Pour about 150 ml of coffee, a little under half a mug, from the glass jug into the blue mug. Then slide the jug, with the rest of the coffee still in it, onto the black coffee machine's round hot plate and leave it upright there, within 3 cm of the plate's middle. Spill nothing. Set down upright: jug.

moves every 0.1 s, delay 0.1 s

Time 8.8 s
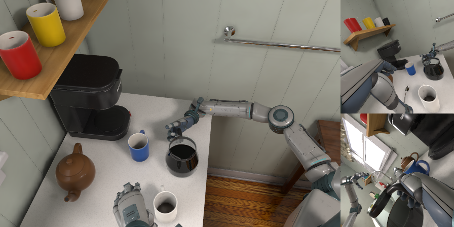C549 R507719404509495401400500491000t564596580i522550592m506547596r487538586l472544581e604704420 L480675325512593536546527416093t515510622i521397619m504395623r487394619l472398598e511695226

hold
Ri500491490m506493489r496497491l500492491
R500499499499501499500i500488487m504490485r497497491l501490489
R499498498498501499500i500495495m502498496r499501501l499500500
R499498498498501500500i501500500m500500499r501501501l500501500
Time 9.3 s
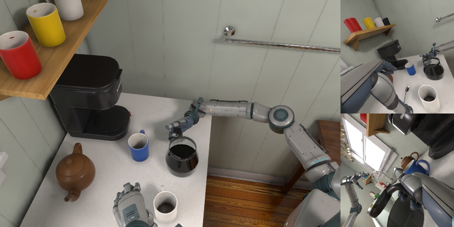C549 R507719403509494401400501491000t564596580i521541582m508540586r485532575l473537573e604704420 L480675325512593536546527416093t515510622i521397619m504395623r487394619l472398598e511695226

R499498497498501500500t498501499i500500499m499499498r501501499l500501500
R499499496498501500500t497502499i500499497m499499497r502500498l500500499
R499498496t496502499i500499496m499498495r501500497l500499499
R499499498499501499500t495502499i500499496m499498495r501500497l500499498
Rt496502499i500499496m499499495r501500497l500499498
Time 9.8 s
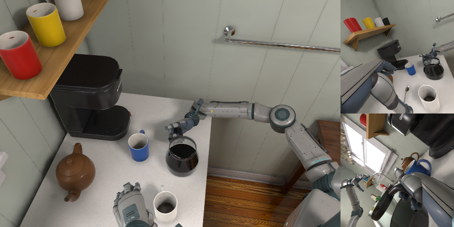C549 R506718402507491401400500493000t560598579i522541580m507540584r487533574l472539574e605704420 L480675325512593536546527416093t515510622i521397619m504395623r487394619l472398598e511695226

R500500500500500500500t497501499i500498494m499498494r501499495l500499498
Ri500499494m500498494r501499495l500499498
Ri500499494m500499494r500500495l500499498
Rm499499495r501500496l500499498
Ri500499497
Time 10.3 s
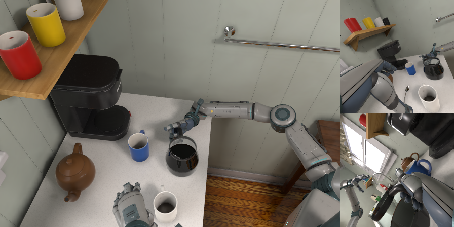C549 R506718402507491401400501493000t556599578i521538575m506537576r488532568l472537571e605704420 L480675325512593536546527416093t515510622i521397619m504395623r487394619l472398598e511695226

R500499500i500499497l500500499
R500497500499500500500m500500496r500500497l500500499
R500496500m500500497
R500495500499500500500i500500499m500501500r500501500
R500493500499500500500m500500499r500501500
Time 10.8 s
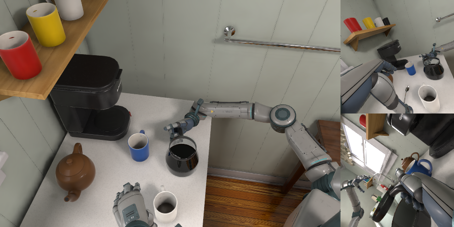C549 R506717401507489401400501493000t556599578i521537573m505536574r489531567l472537569e605704420 L480675325512593536546527416093t515510622i521397619m504395623r487394619l472398598e511695226

R501491500499500500500i501500498
R500488500498500500500m500500498
R500482500496500500500i501500497m500500497r500501498l500500499
R500476500495500499500m500500496
R500472499494500499500t499501500i501500496
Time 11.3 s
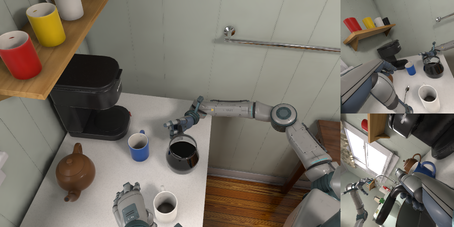C549 R506710402507484402400501493000t556599578i521537574m505535573r489531567l473537569e606702420 L480675325512593536547526416093t515510622i521397619m504395623r487394619l472398598e511695226

R500473498494500499500t498501500i501499493m500500494r500500495l500499498
R500478498495500499500m500500494
R500483499495500499500m500500494l500499498
R501491499i501500494m500500494r499500495l500499498
Rm500500494l500500498
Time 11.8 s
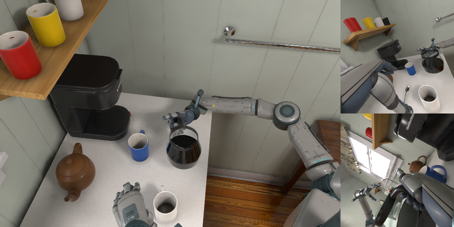C549 R505700401506476403400502493000t555600578i521536573m505533570r489530565l473536567e607700420 L480675325512593536546527416093t515510622i521397619m504395623r487394619l472398598e511695226

Ri501500494m500500494r500500495l500500498
Rm500500494r500500495l500500498
R500498500499501500500m500501494r500501495
R500498500499502501500m500501494r500501495
R501498501499504501500m500501494r500501495l500500498
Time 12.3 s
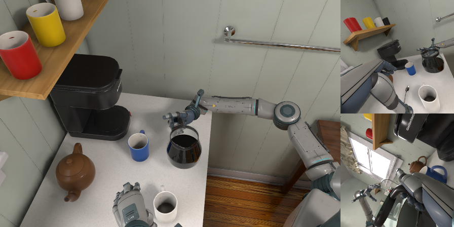C549 R505700402505476403400501494000t555600578i521536573m505530565r489528561l473535566e608700420 L480675325512593536547527416093t515510622i521397619m504395623r487394619l472398598e511695226

R501497503499507501500m500501494r500501495
R502497505499509501500m500501494r500501495
R502498505500511500500i501500494m500501494r500501495l500500498
R502498505501513499500m500501494r500501495
R502496506501515499500m500501494r499501495
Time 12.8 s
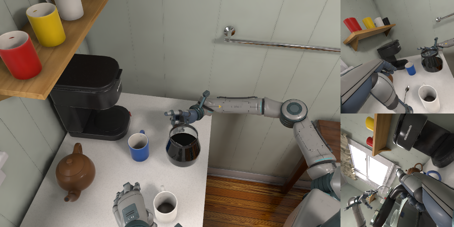C549 R505700405488477403401499513000t555600578i521536572m505528561r489526557l473534565e617698422 L480675325512593536546527416093t515510622i521397619m504395623r487394619l472398598e511695226

R502496505502515499500t501499500i501500494m500501494r499501495l500500498
R502497504503514499500t504498501r500501495
R502496504503515499500t507497501i501500494r500501495l500500498
R502496504503515499500t508497502i501500494m500502495r500501495l500500498
R501495503504514499500
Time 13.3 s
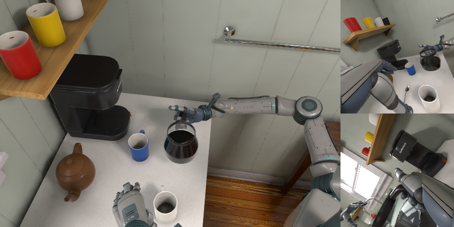C549 R505699408461483409408498540000t561597579i521535571m505528559r489525553l473534564e629696423 L480675325512593536546527416093t515510622i521397619m504395623r487394619l472398598e511695226

R501496503504514498500i501500494r500502495l500500498
R500495502504514498500
R500495502505514497500i501500494l500500498
R500495501505513497500r500502495
R500496501505513496500i501500494l500500498
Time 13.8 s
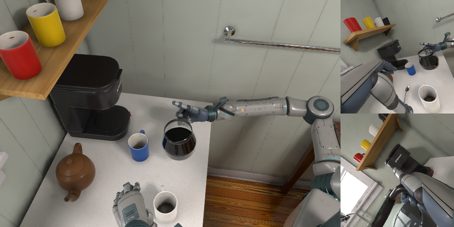C549 R504699410439494421421496562000t565595580i521535571m505528559r489525552l473533564e638696423 L480675325512593536546527416093t515510622i521397619m504395623r487394619l472398598e511695226

R499495501505513496500
R499495500506513495500l500500498
R499496499506513494500i501500494l500500498
R498495500506513494500
R498494501506512494500l500500498e495519502
